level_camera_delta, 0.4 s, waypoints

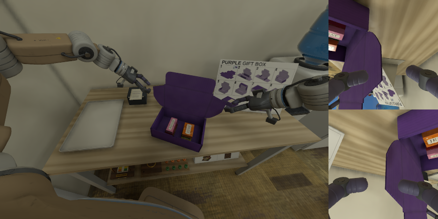R 281 326 347, -41 71 57, -81 0 -58, 37, tips 0 -27 130, 0 26 131. L -74 326 481, 69 71 16, -23 1 97, 47, tips 0 38 138, 0 -26 130. Base. Head 19 45. Camera 518, 0 71 70, 100 0 0

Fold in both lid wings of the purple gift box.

R462508524500501500486t500505500i500492500 L546508490501500500485t500494492i500510500 B500500500 E499500
